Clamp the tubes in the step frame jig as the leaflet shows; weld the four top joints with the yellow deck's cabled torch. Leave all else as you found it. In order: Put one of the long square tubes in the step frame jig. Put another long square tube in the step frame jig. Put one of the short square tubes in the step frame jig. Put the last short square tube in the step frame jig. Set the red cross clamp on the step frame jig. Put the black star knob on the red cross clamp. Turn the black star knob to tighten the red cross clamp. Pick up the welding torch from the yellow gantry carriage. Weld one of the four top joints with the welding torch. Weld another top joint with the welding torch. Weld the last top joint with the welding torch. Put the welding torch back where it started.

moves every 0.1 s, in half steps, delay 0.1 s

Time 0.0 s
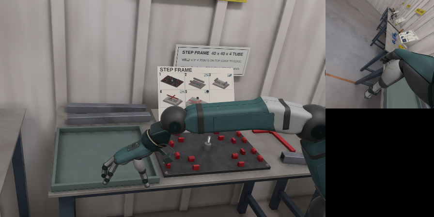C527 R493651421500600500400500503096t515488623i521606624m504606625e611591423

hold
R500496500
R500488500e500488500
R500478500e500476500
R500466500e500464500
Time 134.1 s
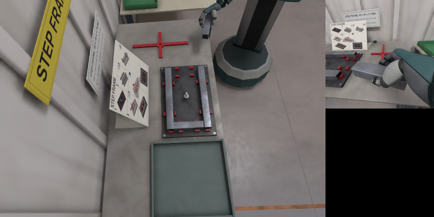C565 R555764514484570430402500522034t514523624i520572625m504572626e626651567

R535504525
R517502509
R504498502
hold
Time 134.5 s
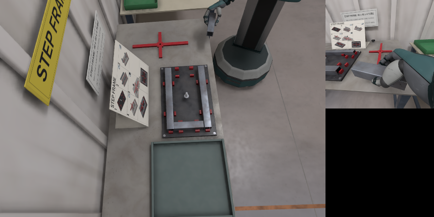C565 R559765517484570431402500522034t514523624i520571625m504572626e627650568

hold
B501500501
B504500502
B509500503
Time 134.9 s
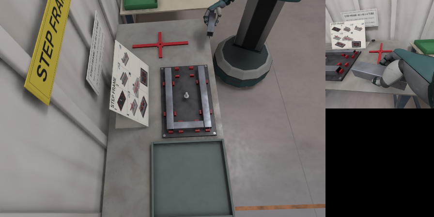C565 R559765517484570431402500522034t514523624i520571625m504572626e627650568

B515500505
B521500508
Rm501488495 B526500510
B530500511
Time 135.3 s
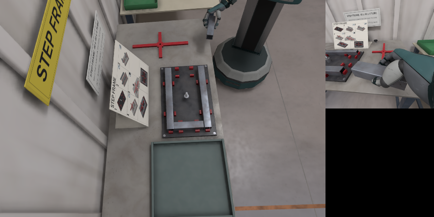C565 R557765507485570430402500520034t514523624i520571625m504572626e624650560

B535500513
B539501515
B544501516
B548501515
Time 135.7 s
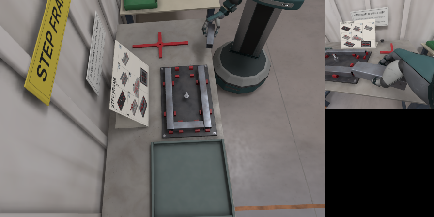C565 R555765488488570430401500516034t514523624i520571625m504572625e620650543

B553501516
B557501518
B560501519
B563501521
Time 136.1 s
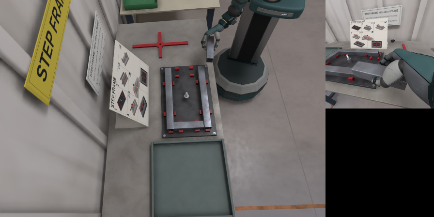C565 R551765457492570429401500511034t514523624i520571625m504572625e614650519

R503496500 B566502523
B569502523
B571502522
R500496503 B573501522
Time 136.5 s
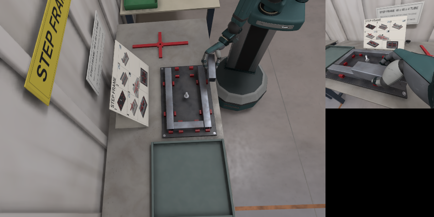C565 R550765427497570429400500504034t514523624i520571625m504572625e608650489

B575502524
B576502526
B577502525
B578502524
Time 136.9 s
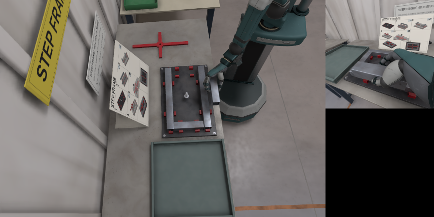C565 R551765385503570429400500496034t514523624i520571625m504572625e604650456

B578502526
B578502526
B577502525
Rt506530491i500481495m500488496 B577502525
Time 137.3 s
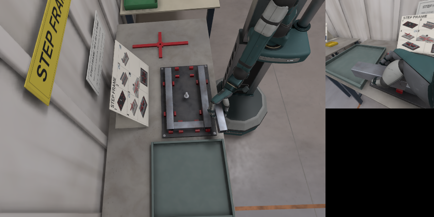C565 R555765351507570429401500489034t514523624i520571625m504572625e603650421

R501496501 B576502524
B574502524
B572502523
B571502523
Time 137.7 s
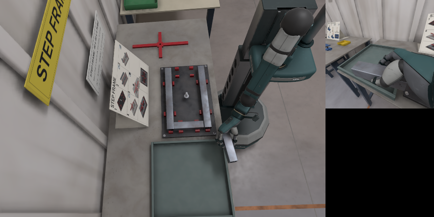C565 R563765310513570430402500481034t515523624i521571626m504572625e605650388

B568501521
B565501520
B562501521
B558501521
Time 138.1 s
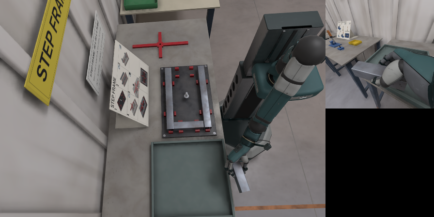C565 R569765282517570431403500476034t515523624i521571626m504572625e607650358

B555501518
B552501517
R500496503 B547501516
B543501514
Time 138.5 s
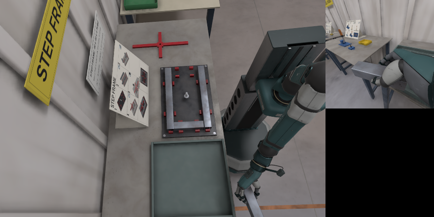C565 R577765257520570432404500471034t515523624i521571626m504572625e611650336

B538501512
B533501510
B529500508
B524500506
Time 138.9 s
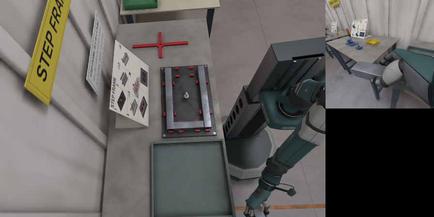C565 R583765242522570432405500468034t515523624i521571626m504572625e614650321

B519500506
Rt504529491 B513500506
B508500504
hold
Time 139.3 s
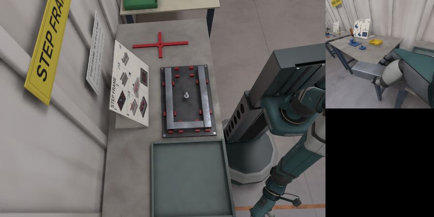C565 R585765235523570433406500467034t515523624i521571626m504572625e616650314

B500500497
B500500490
B500500481
B500500472
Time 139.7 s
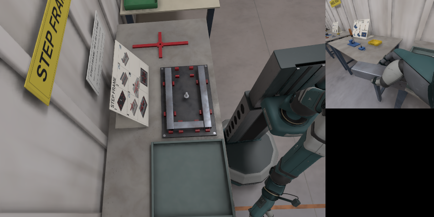C565 R581765236522570432405500470034t515523624i521571626m504572625e614650315

R499496501 B500500464
B500500457
R499496501 B500500451
R499496501499500499500 B500500444
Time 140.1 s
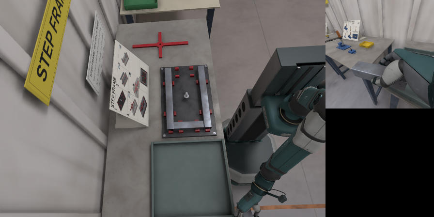C565 R566765244513570430402500481034t515523624i521571626m504572625e608650317

B500500438
R500496503 B500500433
R500496503500500500500 B500500428
B500500424
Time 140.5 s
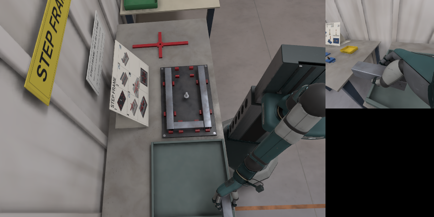C565 R540765262497570429400500504034t515523624i521571626m504572625e598650324

B500500420
B500500417
B500500414
B500500413
